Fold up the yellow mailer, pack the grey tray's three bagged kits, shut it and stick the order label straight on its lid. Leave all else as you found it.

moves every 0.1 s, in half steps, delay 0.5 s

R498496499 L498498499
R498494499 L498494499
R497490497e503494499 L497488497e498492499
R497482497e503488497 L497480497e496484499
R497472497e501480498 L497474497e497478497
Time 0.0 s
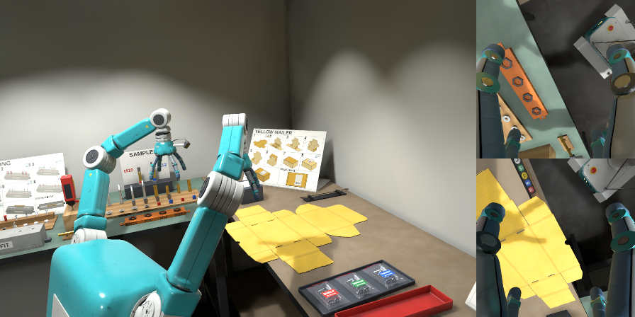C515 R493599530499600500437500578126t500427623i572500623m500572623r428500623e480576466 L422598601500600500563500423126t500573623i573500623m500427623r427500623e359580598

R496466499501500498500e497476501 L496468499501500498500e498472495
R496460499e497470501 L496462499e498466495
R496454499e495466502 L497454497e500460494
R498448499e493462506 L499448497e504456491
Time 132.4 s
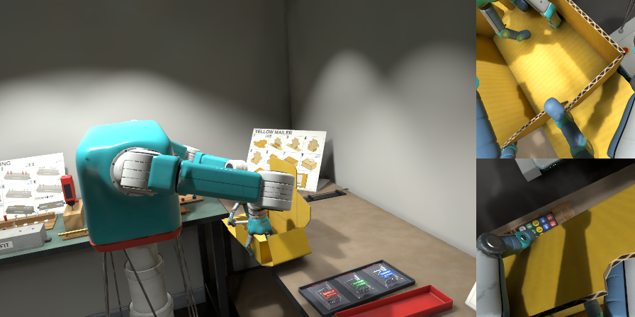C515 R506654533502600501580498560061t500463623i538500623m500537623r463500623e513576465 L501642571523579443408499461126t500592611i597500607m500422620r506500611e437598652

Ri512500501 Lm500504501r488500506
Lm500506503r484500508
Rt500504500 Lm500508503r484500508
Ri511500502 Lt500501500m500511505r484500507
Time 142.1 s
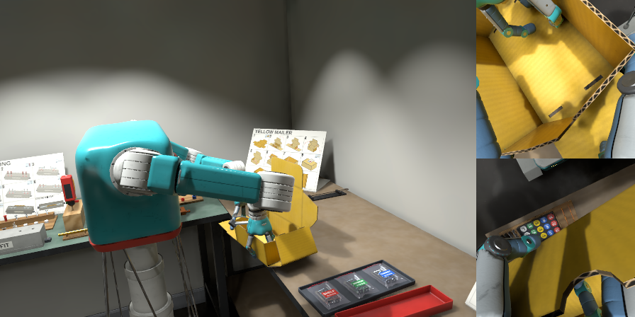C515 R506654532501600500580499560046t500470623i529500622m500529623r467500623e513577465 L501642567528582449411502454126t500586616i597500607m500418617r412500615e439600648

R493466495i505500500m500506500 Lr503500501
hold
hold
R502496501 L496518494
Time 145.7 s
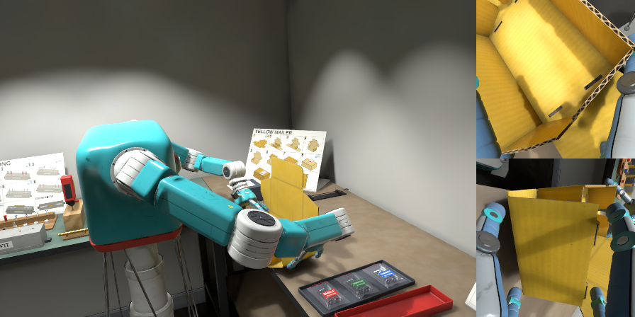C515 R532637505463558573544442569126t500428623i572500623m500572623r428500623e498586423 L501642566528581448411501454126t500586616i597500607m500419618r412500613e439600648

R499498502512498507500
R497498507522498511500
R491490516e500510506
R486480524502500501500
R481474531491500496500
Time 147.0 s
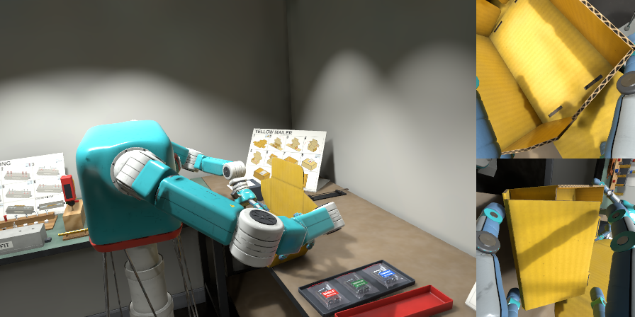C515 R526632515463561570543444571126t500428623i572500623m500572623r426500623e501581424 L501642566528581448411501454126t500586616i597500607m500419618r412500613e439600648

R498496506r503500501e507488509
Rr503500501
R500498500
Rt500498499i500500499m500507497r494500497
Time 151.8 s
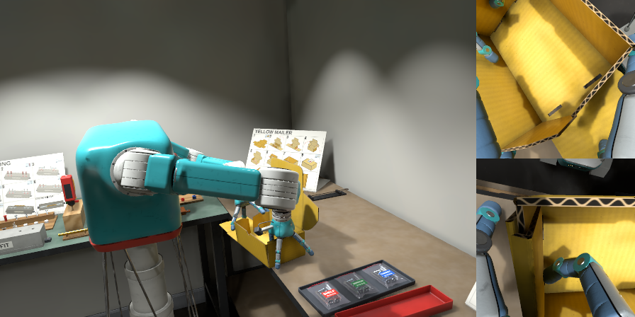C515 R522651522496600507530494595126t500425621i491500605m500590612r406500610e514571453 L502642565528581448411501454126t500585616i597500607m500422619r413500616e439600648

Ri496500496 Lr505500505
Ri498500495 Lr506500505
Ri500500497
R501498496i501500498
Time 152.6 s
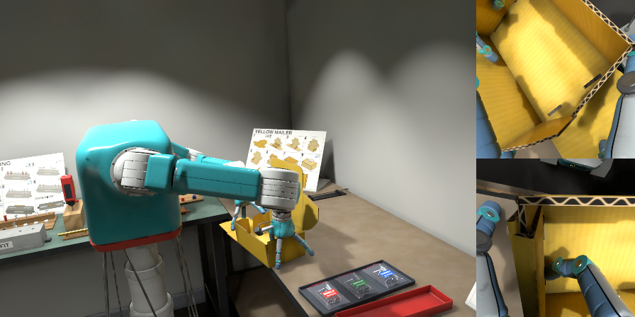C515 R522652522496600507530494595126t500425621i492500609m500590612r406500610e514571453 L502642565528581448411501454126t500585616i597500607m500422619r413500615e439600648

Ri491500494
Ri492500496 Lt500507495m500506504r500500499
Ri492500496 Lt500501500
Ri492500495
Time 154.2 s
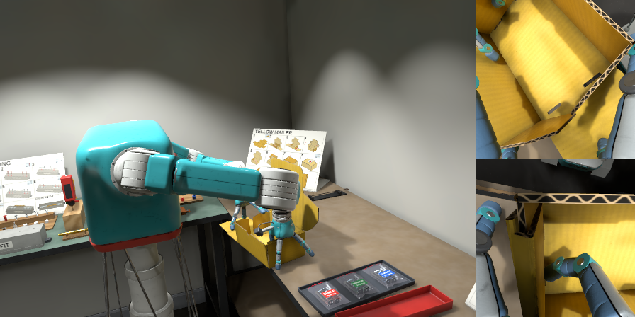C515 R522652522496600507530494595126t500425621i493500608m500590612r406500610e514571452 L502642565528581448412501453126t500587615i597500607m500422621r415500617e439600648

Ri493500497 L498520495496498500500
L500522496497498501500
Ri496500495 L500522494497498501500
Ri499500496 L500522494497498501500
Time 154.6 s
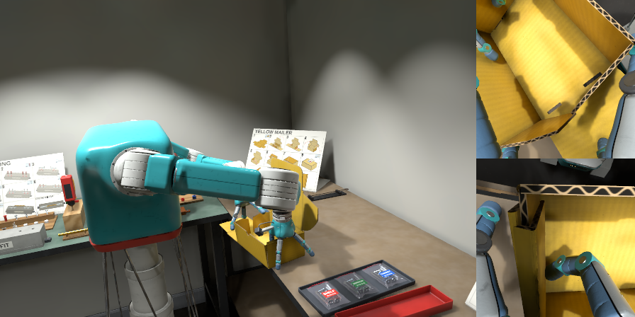C515 R522652522496600507530494595126t500425621i492500608m500590612r406500610e514571452 L502642565528581449412501453126t500587615i597500607m500422622r415500617e439600648

Ri503500499 L500522494497498501500m500495496r496500497
Ri505500500 Lm500494496r494500495
Ri506500500 Lm500494495r492500493
Ri504500500 Lm500495496r492500494
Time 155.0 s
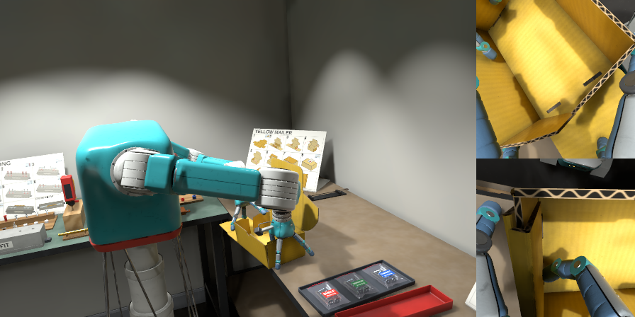C515 R522651522496600508530494595126t500425621i489500609m500590612r406500610e514571452 L502643565527583451412501452126t500588614i597500607m500423622r416500617e441600647

Ri501500500 Lm500501499r490500493
Ri496500500 L498516499494496498500m500507503r495500497
Ri493500499
R501498496i493500499
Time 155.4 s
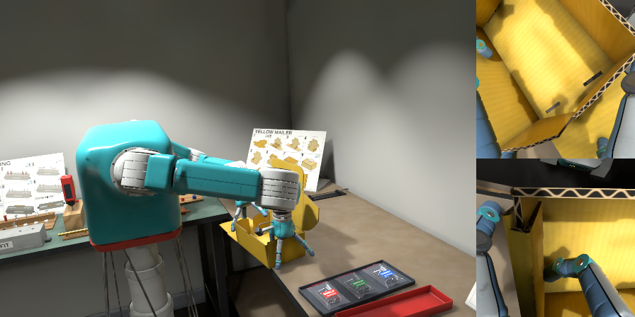C515 R522652522496600508530494595126t500425621i492500608m500590612r406500610e514571452 L502644565526585453412501452126t500589613i597500607m500419619r416500616e442600646

R502498494i493500498 Lr504500504
Ri493500496 Lr506500505
Ri493500495
Ri495500493 Lr505500504
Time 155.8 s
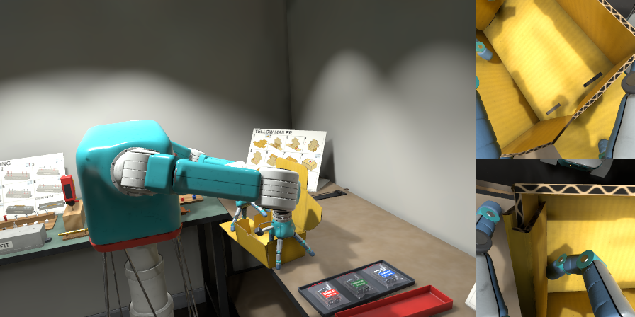C515 R522651522496600508530494595126t500425621i494500608m500590612r406500610e514571452 L502644565526584453412501452126t500589613i597500607m500419618r415500615e442600646

R503500497i499500496 Lr503500503
Rt500507501i503500499r506500505 Lr500500501
Rt500515504i505500500r516500511
Rt500516503i504500499r515500509
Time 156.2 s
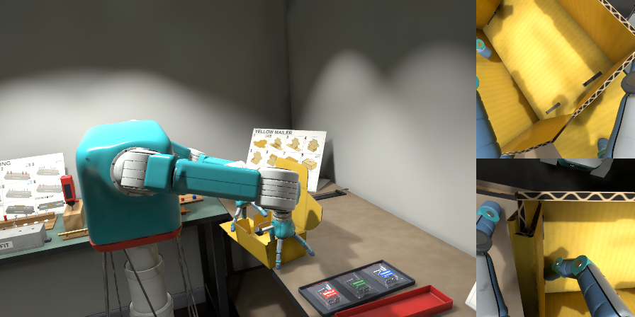C515 R522651521496600508530494595126t500425621i489500609m500590612r406500610e514570452 L502643565527585454413501451126t500589613i597500607m500420619r416500617e442600646

Rt500515502i501500498r516500509
Rt500511500i498500498r513500506
Rt500510499i494500498r512500504
Rt500508499i493500498
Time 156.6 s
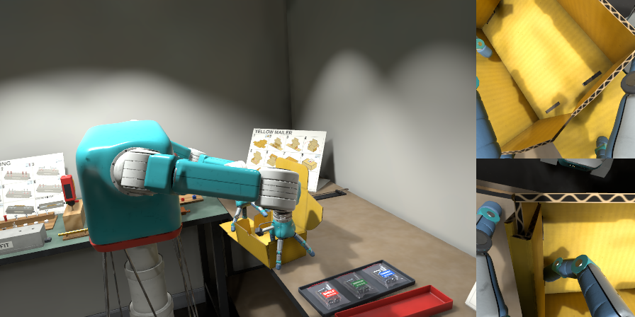C515 R522651521496600508530494595126t500432622i492500608m500590612r411500615e513570452 L502643565527585454413501451126t500589613i597500607m500420619r416500618e442600646

Ri493500498r507500501
Ri493500498r507500501
Ri493500497r507500501
Ri494500495r507500500
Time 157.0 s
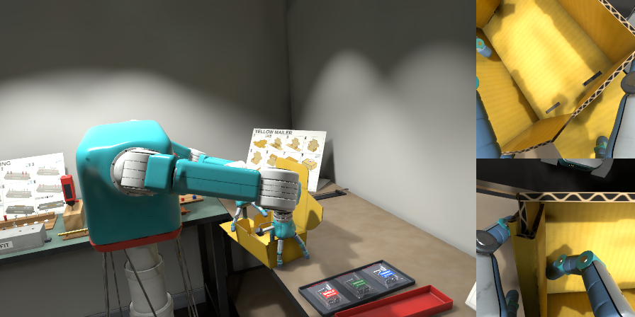C515 R522651521496600508530494595126t500447624i494500608m500590612r427500623e514570452 L502643565527585454413501451126t500589613i597500607m500420619r416500618e442600646

Ri497500495r506500500
Ri502500498r506500500
Ri505500500r506500499
Ri506500500r506500499 L499518497
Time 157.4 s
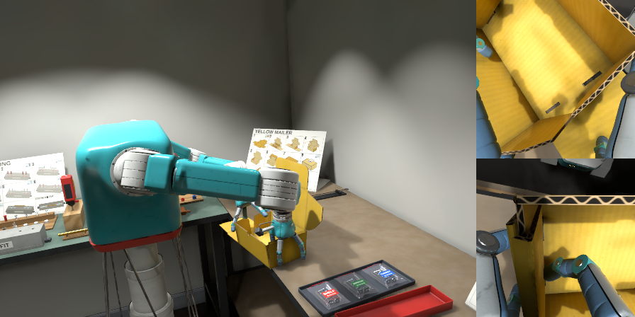C515 R522651521496600508530494595124t500454623i489500610m500590612r438500625e514570452 L502643565527585454413501451126t500589613i597500607m500420619r417500618e442600646

Ri504500499r505500499 L500518494
Ri501500498r505500498 L502520490
Ri496500498r504500499 L503520488r494500495
Ri492500497 L503520488
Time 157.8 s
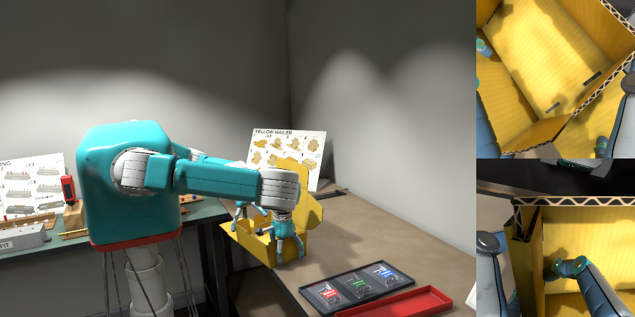C515 R522651521496600508530494595123t500454623i491500609m500590612r445500625e514571452 L502643565527585454413501451126t500589613i597500607m500420619r417500618e442600646

Ri493500498 L503520488
Ri493500498 L503520488r494500495
Ri493500498r501500500 L503520488r495500495
Ri495500499r502500500
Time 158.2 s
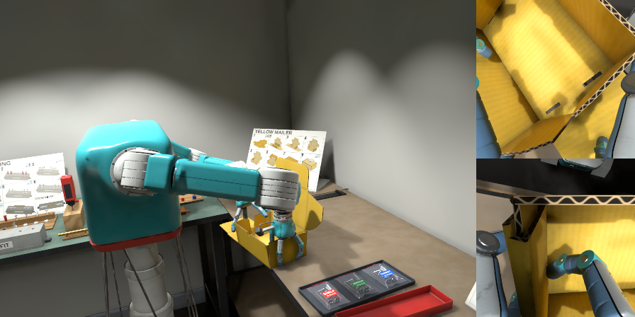C515 R522651521496600507530494595123t500454623i495500608m500590612r452500623e513570452 L503644564527585454413501451126t500589613i597500607m500420618r416500618e443600645

Ri499500499r504500500
Rt500502499i504500499r505500499 L501518492
Rt500503500i507500502
Ri507500502r506500500
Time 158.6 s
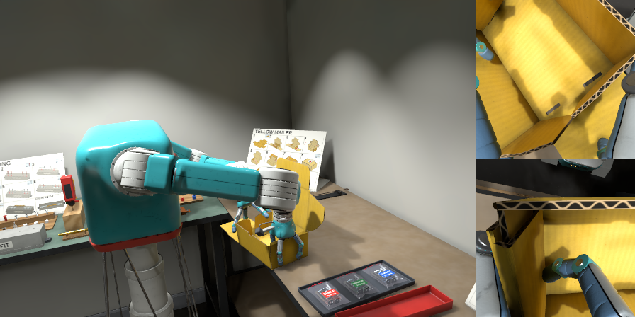C515 R522651521496600507530494595124t500453623i489500607m500590612r453500623e513570451 L503644563526585454413501451126t500589613i597500607m500419618r415500616e444600644

hold
hold
hold
Lt500499500m500504502r502500503
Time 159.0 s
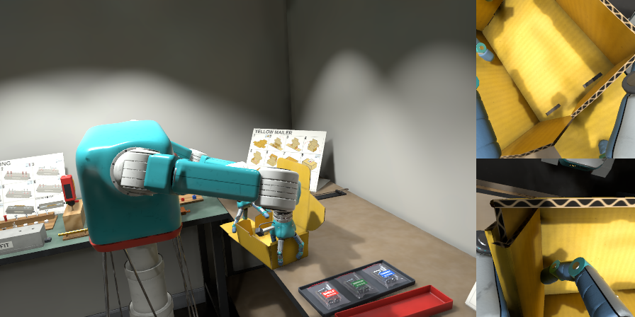C515 R522651521496600507530494595124t500453623i489500607m500590612r453500623e513570451 L504644562526585454413500451126t500590612i597500607m500419618r414500614e444601643

Lt500500501m500513505r506500505
hold
Lt500499501r506500505
Lm500510504
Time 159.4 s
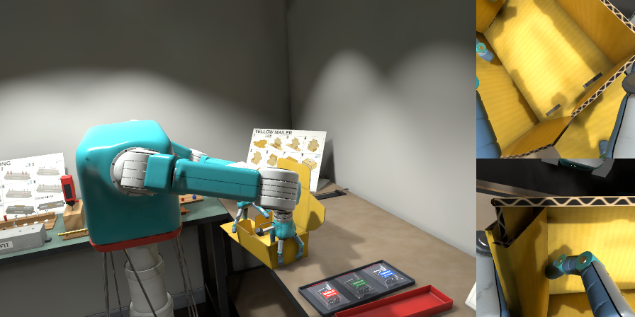C515 R523651521496600507530494595124t500454623i495500609m500590612r454500623e513570451 L504644562526584454413500451126t500590612i597500607m500419618r414500614e444601643

Lt500498501m500510504
Lt500500501m500511504r504500504
Lm500511504r503500503
hold
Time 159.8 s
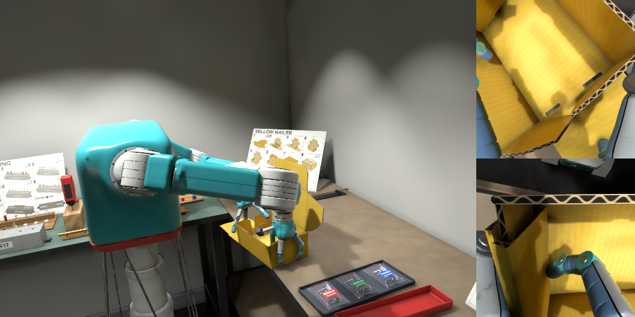C515 R523651521496600507530494595123t500454623i495500609m500590612r454500623e513570451 L503644562526585454413501451126t500592611i597500607m500423619r415500616e444600643

Lr494500495
hold
hold
L500518496
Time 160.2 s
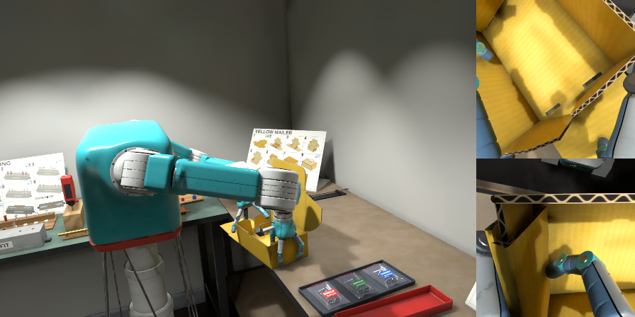C515 R523651521496600507530494595123t500454623i495500609m500590612r454500623e513570451 L503644562526585455413501451126t500594610i597500607m500425620r415500618e444600643

L499518497
L498518499
L497518501
L497518503
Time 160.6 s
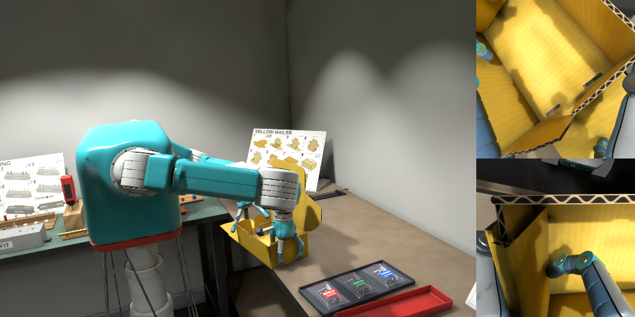C515 R523651521496600507530494595123t500454623i495500609m500590612r454500623e513570451 L503644562527585454413501451126t500595610i597500607m500425620r415500617e444600643

L496518505
L495520507
L495520507
L495520507t500499500
Lr494500495
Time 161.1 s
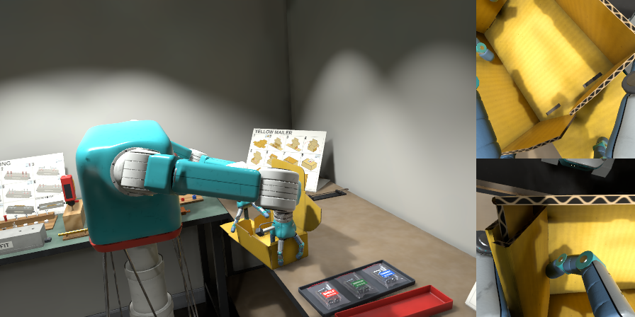C515 R523651521496600507530494595123t500454623i495500609m500590612r454500623e513570451 L503644563527584453413501451126t500594610i597500607m500426620r416500618e443601644

Lt500501500
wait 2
R500500500 L499520504
R501502496 L502520501
R503504493 L504520500
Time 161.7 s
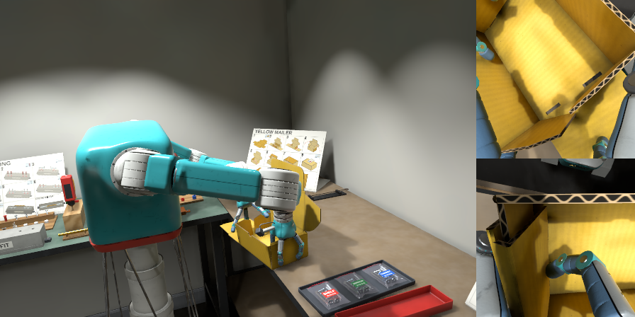C515 R523651521496600507530494595123t500454623i495500609m500590612r454500623e513570451 L503644563527584453413501451126t500594610i597500607m500427621r416500618e443601644

R506504491t500498500i492500497r498500500 L507520499t500501500
Rt500498500i492500498r495500500
Rr495500500
R503500499i493500496r499500500
Ri494500494
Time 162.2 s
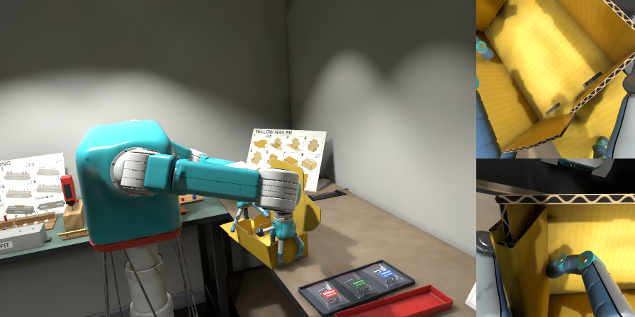C515 R523652520496600508530494595122t500455623i495500609m500590612r455500623e513571451 L503644563527584454413500451126t500595609i597500607m500427621r416500618e444601644

Ri497500495
Ri502500498
R502498501i505500500 L502498501500500500500
Ri506500501
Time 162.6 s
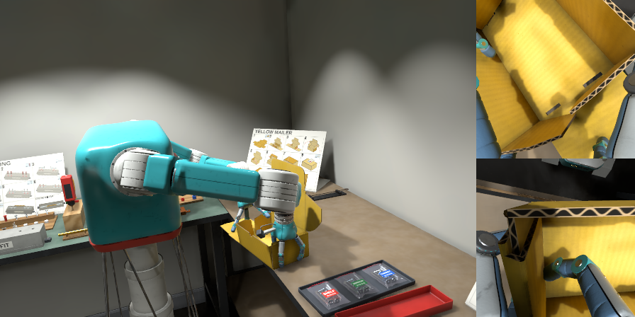C515 R523652519496600508530494595124t500454623i490500609m500590612r452500623e513571450 L504644562527585454413500450126t500596609i597500607m500427621r416500618e444601643

Ri505500501 Lm500508502
Rt500502500 Lm500508502r494500495
Rt500503500i499500500 L496498499m500509502
Rt500504500i494500499 Lm500509502r494500495
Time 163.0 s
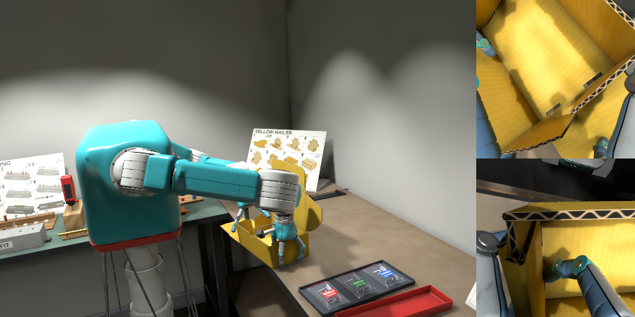C515 R523653519496600507530494595124t500454623i491500607m500590612r453500623e513571450 L504644563526586456414500450126t500596608i597500607m500429622r416500618e445600643

R498498499t500505500i493500499 L498506499496500499500m500510502r494500495
R496498499500502500500t500506499i493500498 L498516499493502495500
R496498499i492500496 L497518501493502495500m500509502r494500495
Ri493500495 L497520501r494500495
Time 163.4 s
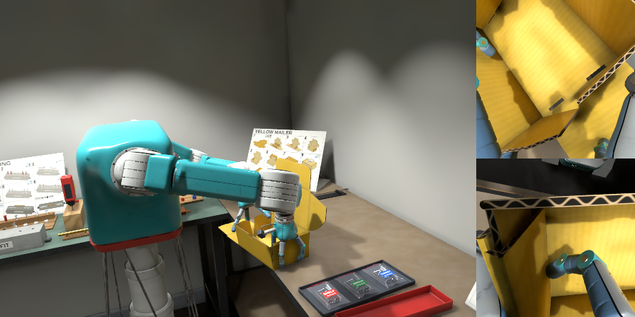C515 R523652519496600508530494595125t500453623i496500609m500590612r453500623e513571450 L504644563527585454413500450126t500596608i597500607m500432622r414500617e444600643

Ri495500493
Lt500501500
hold
R502498501 Lr494500495
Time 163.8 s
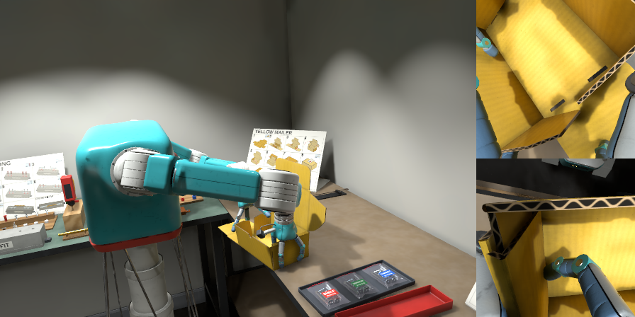C515 R523652519496600508531494595122t500455623i490500609m500590612r453500623e513571450 L504643562528584453413501450126t500597608i597500607m500432622r412500615e443601644

R503500499
R501504498
R503508499
R503514499t500498501i506500505
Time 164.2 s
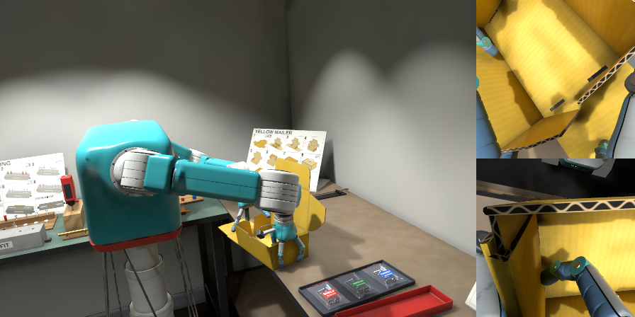C515 R523653519496600508530494595122t500455623i487500605m500590612r453500623e513571450 L505644562527584453413500450126t500597607i597500607m500433622r413500616e444601643

R501518498t500496501i510500507
R501518498t500495502i511500508
R498522499i509500506
R499524497t500497501i503500503
Rt500498500i495500498
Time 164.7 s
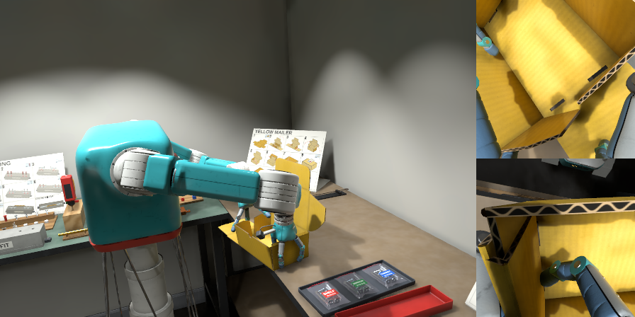C515 R523653519496600508530494595122t500455623i487500605m500590612r453500623e513572450 L505644562527584453413501450126t500598607i597500607m500433622r413500616e444601643

R497526497
Rt500501499 Lt500501499
R497524497t500502500
hold
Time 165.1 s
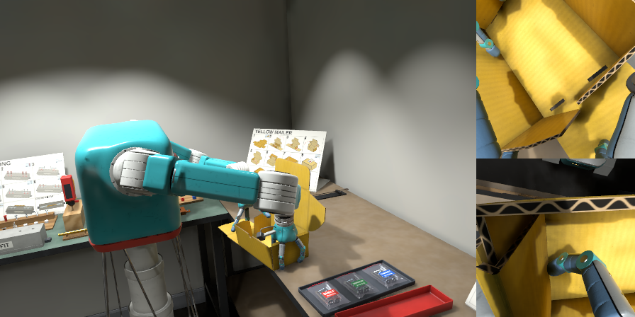C515 R523654519497600507531494595124t500453624i499500613m500590612r454500623e513572451 L504644562528584453413501450126t500598607i597500607m500433622r413500616e444601643

Rt500504501r499500502
Lm500508502
Rt500505501r500500503 Lt500501499i502500498m500500501r492500494
Lt500503497i505500496m500484495r488500490
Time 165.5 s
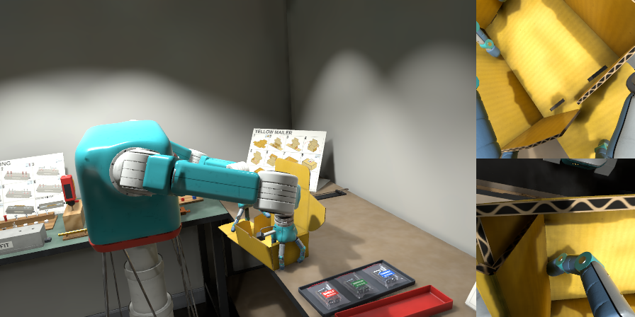C515 R523654519498600507531494595124t500453623i495500612m500590612r454500622e513572451 L504644562527584454413501450126t500598607i597500607m500433622r413500616e444601643

Lt500505494i507500493m500470484r484500485
Lt500505494i507500493m500467477r483500484
Lm500475480
hold
Lt500503496m500493491r488500487
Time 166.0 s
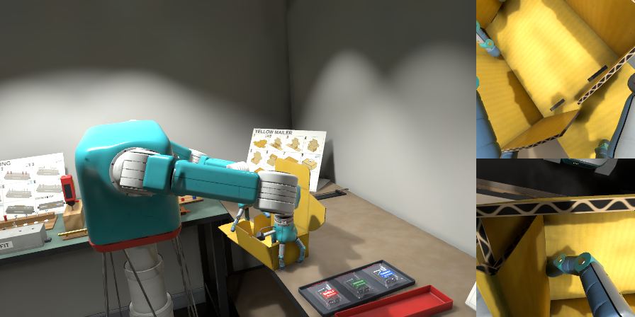C515 R523654519498600507531494595123t500454624i495500612m500590612r455500624e513572451 L505643562528584453413501450126t500600605i598500606m500429622r411500615e444601643

Lm500494492r490500487
L499514508t500499502i496500504m500501501r496500496
L499504508t500498503m500502502r498500498
L498492506492500499500t500497503m500502502
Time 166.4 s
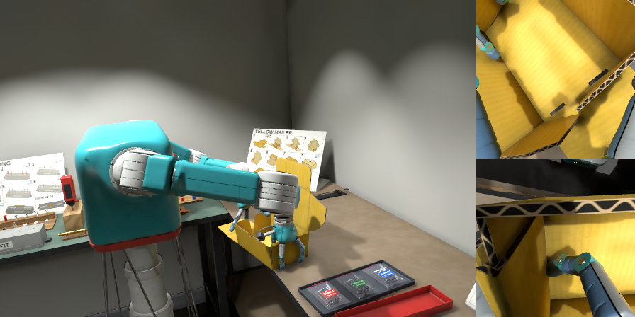C515 R523654519499600506531494595123t500454624i495500612m500590612r455500624e513572451 L504644561528584453413501451126t500604600i604500600m500397601r401500606e444601643

L496486499485500494500t500497503i501500499r498500498
L494484493480498490500m500498498
L492484488479498487500
L493484486481500488500t500499501i500500499m500499500r503500503
L497490492488500493500t500490508i486500511m500513511r517500513
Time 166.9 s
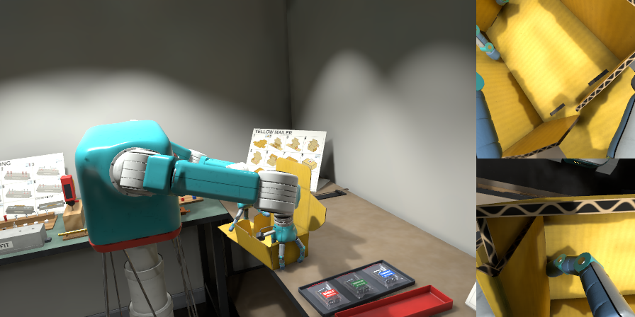C515 R524654519499600506531495595123t500454624i495500612m500590612r455500624e513572451 L504644562528583452413501451126t500602602i598500606m500400605r402500607e443601644

Lt500481514i473500518m500527518r531500520
Lt500482512i474500515m500527516r531500518
Rt500499499r498500499 Lt500490505i485500506m500518510
Rt500498499r497500498 Lt500510491i521500485m500491492r481500487
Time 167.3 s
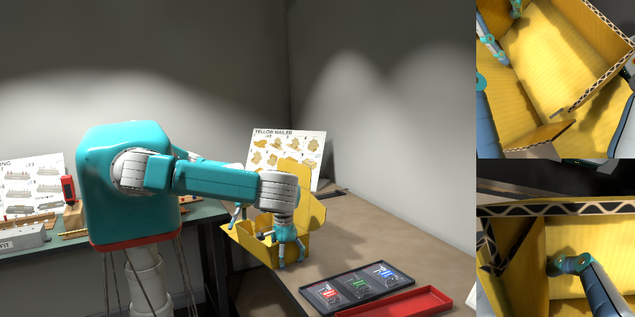C515 R524654519499600506531495595123t500454624i494500611m500590612r455500624e513572451 L502640560534574442413500450126t500600605i599500606m500401606r400500605e437605646

Rt500497499r495500498 Lt500519484i530500479m500481484r470500481
Rt500497500r494500499 Lt500518485m500480482
Rt500496501r494500500 Lt500507494i513500489m500484483r484500486
Rr496500501 Lt500502499m500488486r486500487
